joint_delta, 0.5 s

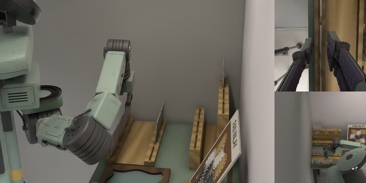R joints 74 101 -49 136 -48 84 5, 490 84 132, 7 40 -91, 93 -35 -8, 24. Torso joints 619. Base. Camera 307 -1325 733, 15 92 -36, 98 -17 -3

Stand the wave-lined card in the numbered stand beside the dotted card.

R513469447554448466504500 B500500500
